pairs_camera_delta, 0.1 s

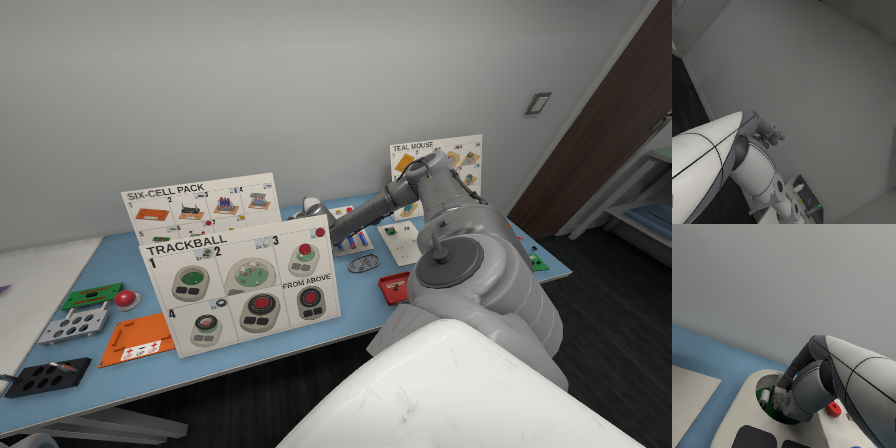R -126 -29 918, -26 44 86, -5 -90 44, 3, tips 16 37 134, 17 64 136, 7 49 68, -12 47 60. L -579 158 14, -94 -17 30, 34 -65 68, 104, tips 9 10 133, 25 -112 135, 6 -113 135, -11 -113 131. Base. Head -46 43. Camera 638, 0 -72 -69

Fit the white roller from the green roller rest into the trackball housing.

R: position x=+0 y=-4 z=-4 grip=-1 thumb thumb_x=+0 thumb_y=+1 thumb_z=+0 index index_x=+0 index_y=-1 index_z=+0 middle middle_x=+0 middle_y=-1 middle_z=+0 ring ring_x=+0 ring_y=-1 ring_z=+0 | L: position x=+0 y=+0 z=+0 rotation rx=+0.1 ry=+0.0 rz=+0.0 thumb thumb_x=+0 thumb_y=+0 thumb_z=+0 | base forward=+0 left=+0 turn_left=+0.0 | head pan=+0.1 tilt=+0.0
